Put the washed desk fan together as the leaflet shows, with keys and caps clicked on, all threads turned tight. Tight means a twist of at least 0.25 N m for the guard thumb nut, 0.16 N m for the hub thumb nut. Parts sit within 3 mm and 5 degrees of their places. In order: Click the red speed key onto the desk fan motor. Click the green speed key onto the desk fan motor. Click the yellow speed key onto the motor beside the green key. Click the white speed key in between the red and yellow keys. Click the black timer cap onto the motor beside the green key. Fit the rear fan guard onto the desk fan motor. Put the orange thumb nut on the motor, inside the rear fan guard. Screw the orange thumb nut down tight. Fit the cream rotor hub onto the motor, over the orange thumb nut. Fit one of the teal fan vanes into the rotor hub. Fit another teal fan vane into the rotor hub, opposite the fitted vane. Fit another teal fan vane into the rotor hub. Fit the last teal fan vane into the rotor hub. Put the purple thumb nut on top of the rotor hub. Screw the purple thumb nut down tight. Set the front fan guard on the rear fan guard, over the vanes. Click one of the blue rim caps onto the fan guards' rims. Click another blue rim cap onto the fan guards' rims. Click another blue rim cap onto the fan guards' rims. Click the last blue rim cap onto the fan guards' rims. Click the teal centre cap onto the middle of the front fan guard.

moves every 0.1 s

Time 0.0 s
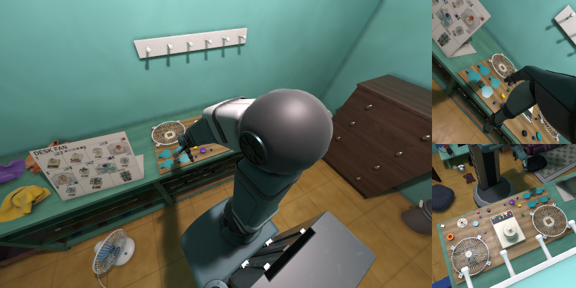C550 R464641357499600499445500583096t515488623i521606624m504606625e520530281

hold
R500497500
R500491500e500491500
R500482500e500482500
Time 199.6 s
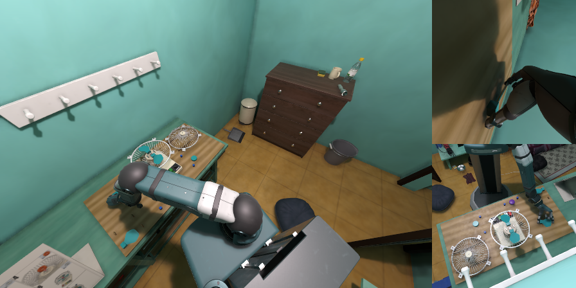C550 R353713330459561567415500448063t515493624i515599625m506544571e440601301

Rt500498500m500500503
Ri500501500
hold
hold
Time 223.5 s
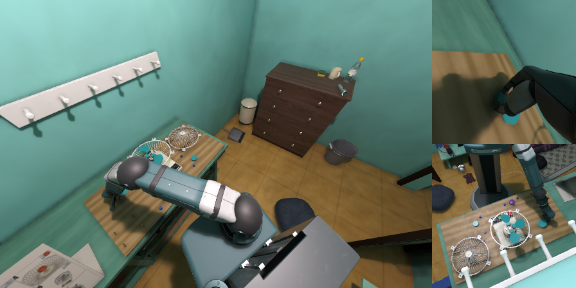C550 R355712324501600509401500515013t515526624i515565626m507543574e441595302

Rt500507499i501493498m500500499
Rt501514496i502486495m500500497
Rt502520493i503481492
Rm500500497
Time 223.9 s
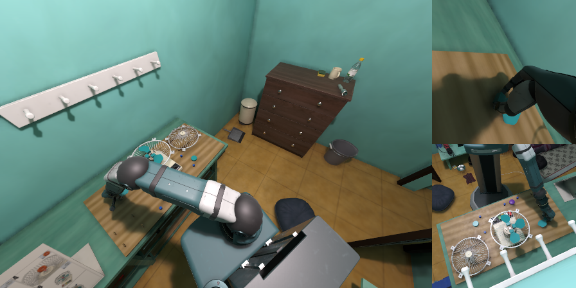C550 R355712324502600509401500515011t515527624i515563625m507543572e441595302

Rt502521494i503480493m500500497
Rm500500497
Rm500500497
hold
R500498500m500500497
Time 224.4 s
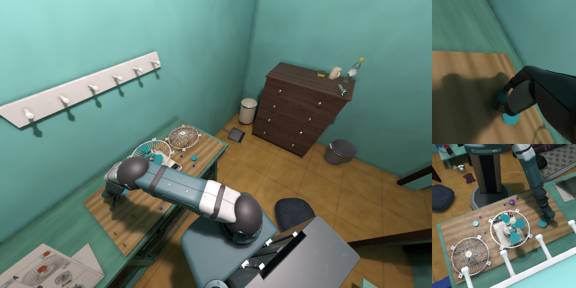C550 R355712324502600509401500515010t515528624i515563625m507544568e441595302

R501491500
R501480500
R502467502m500500497
R504456505500501501500
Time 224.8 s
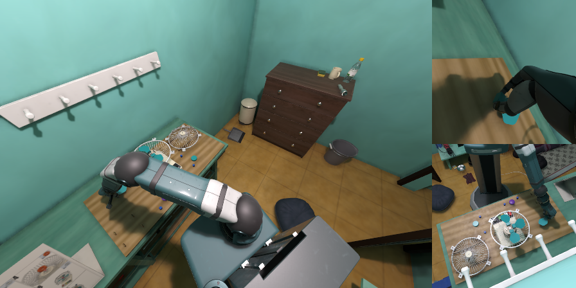C550 R356705324501600509401500515010t515528624i515563625m507544566e443589302

R509447512500503501500
R514443520500504500500m500501498
R521445530500506500500
R527452538500507500500
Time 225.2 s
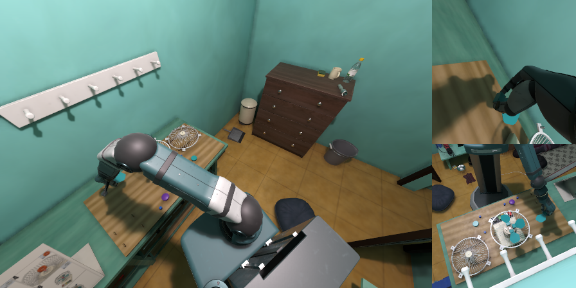C550 R363680334500600509403498522011t515528624i515563625m507545562e452571304

R533463545500509500500
R536473550501510501500
R538482554501511501500
R539489556501511500500
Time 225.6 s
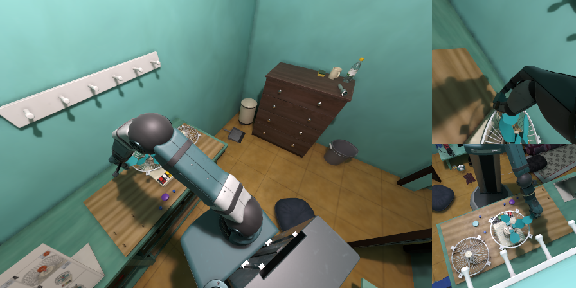C550 R377669354500599510407496536011t515528624i515563625m507545562e463560310

R540496556500512500500
R540502556500512500500
R539507556501512501500
R537511553501511501500
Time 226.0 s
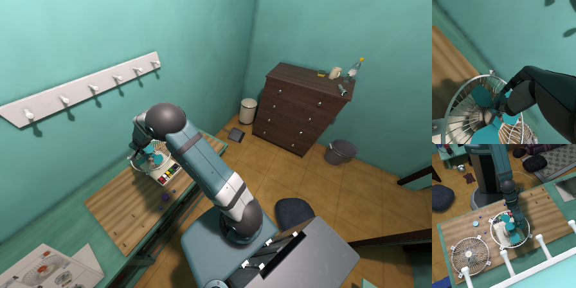C550 R393671377501599510415495552011t515528624i515563625m507545562e469559319

R531514543501509500500
R523514530501506500500
R512509516
R505503507
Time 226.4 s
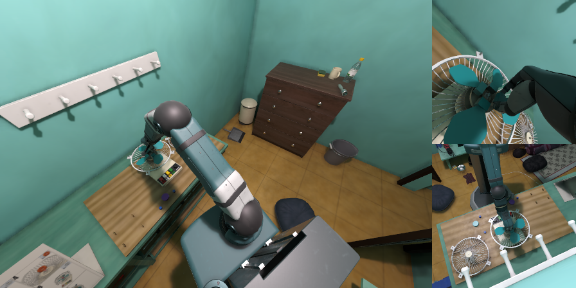C550 R400675387502599511419495558011t515528624i515563625m507545562e471562325

hold
hold
R500504501499501500500
R501507501
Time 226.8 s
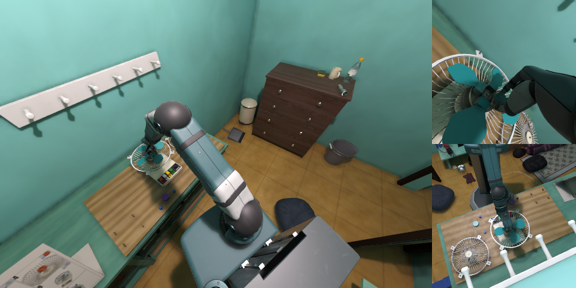C550 R400676388502599511419495558011t515528624i515563625m507545562e471563326

R501508501
R500507500
R500504500
hold
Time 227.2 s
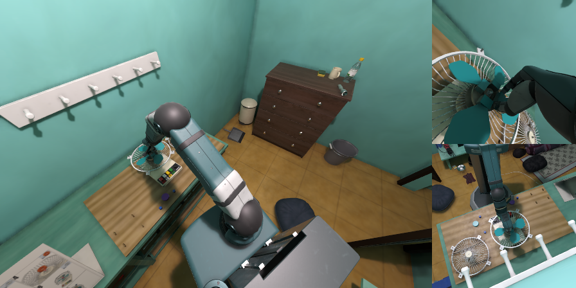C550 R400679388502599510419495559011t515528624i515563625m507545562e471565327

hold
R500503500
R500507500t501515496i502485495
Rt500505499i501495499
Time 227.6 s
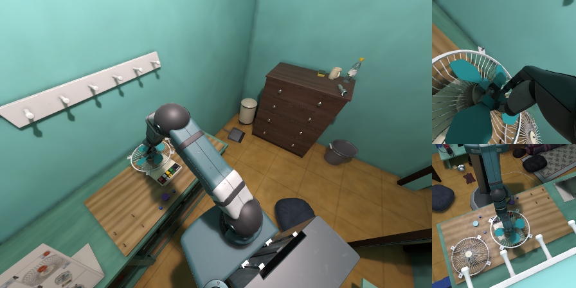C550 R400680388502599510419495559011t515528624i515563625m507545562e470565327

R500502500t500499500i500501500
Rt500497500i500503500
Rt500495500i500505500
Rt500495500i500506500m500499505
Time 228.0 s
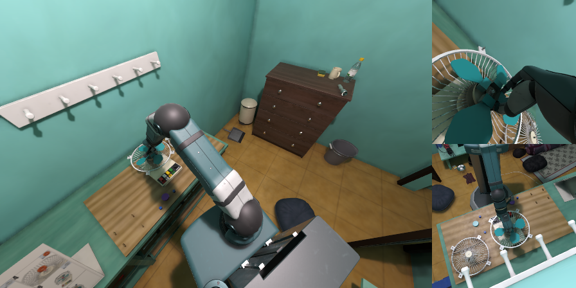C550 R400680388502599510419495559017t515524624i515567626m507545562e470566327

Rt500498500m500499506
Ri500502500m499500506
Rt500501500m499500506
Rm499500506
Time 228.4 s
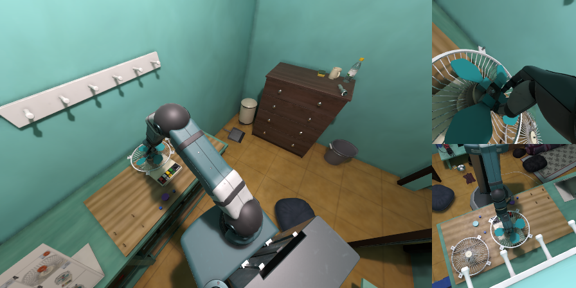C550 R400680388502599510419495559019t515523624i515571626m506544570e470566327

R500499500m500500502
R500495500m500500502
R500491500m500500502
R500490500m500500502
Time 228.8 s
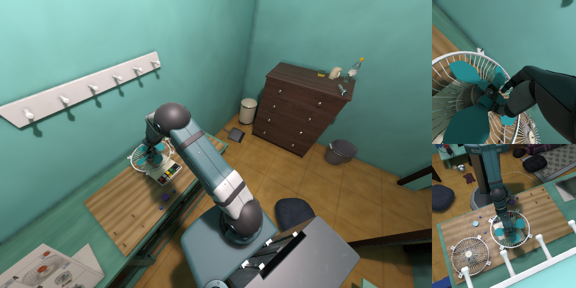C550 R400679388502599510419495559019t515523624i515571626m506543573e471565327

R501491500
R500494500
R500497500
hold
hold
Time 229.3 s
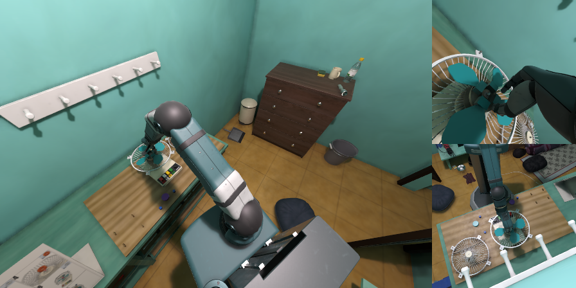C550 R400676388502599510419495559019t515523624i515571626m506543574e471563326

R505492490t500495500i500505500
R511485478499499500500t500491500i500509500
R519486461
R525494449498498501500
